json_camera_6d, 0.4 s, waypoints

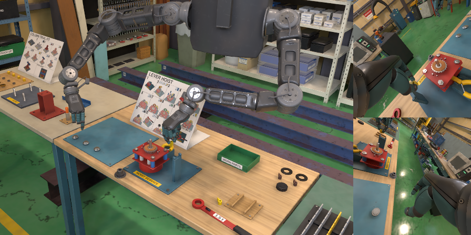R -427 30 1593, -2 89 46, 41 43 -81, 26, tips 15 18 124, 15 76 125, 6 43 74, -10 40 66. L -21 95 1478, -1 89 46, 86 -23 46, 2, tips 16 -35 124, 16 -59 125, 6 -45 63, -10 -43 56. Base. Camera 947, 2 -89 -46
{"right": {"position": [-0.427, 0.030, 1.593], "rotation": [0.914, -0.173, 0.368, 0.406, 0.429, -0.807], "gripper": 0.026, "thumb": [0.015, 0.018, 0.124], "index": [0.015, 0.076, 0.125], "middle": [0.006, 0.043, 0.074], "ring": [-0.010, 0.040, 0.066]}, "left": {"position": [-0.021, 0.095, 1.478], "rotation": [-0.512, -0.401, 0.760, 0.859, -0.230, 0.457], "gripper": 0.002, "thumb": [0.016, -0.035, 0.124], "index": [0.016, -0.059, 0.125], "middle": [0.006, -0.045, 0.063], "ring": [-0.010, -0.043, 0.056]}, "base": [0.000, 0.000, 0.000]}

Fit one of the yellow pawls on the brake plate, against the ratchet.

{"right": {"position": [-0.427, 0.030, 1.593], "rotation": [0.914, -0.174, 0.368, 0.406, 0.429, -0.807], "gripper": 0.027, "thumb": [0.015, 0.018, 0.124], "index": [0.015, 0.076, 0.125], "middle": [0.006, 0.043, 0.075], "ring": [-0.010, 0.040, 0.066]}, "left": {"position": [-0.134, 0.070, 1.557], "rotation": [-0.394, -0.431, 0.812, 0.919, -0.173, 0.354], "gripper": 0.000, "thumb": [0.016, -0.043, 0.121], "index": [0.018, -0.050, 0.123], "middle": [0.006, -0.045, 0.063], "ring": [-0.010, -0.042, 0.056]}, "base": [0.000, 0.000, 0.000]}
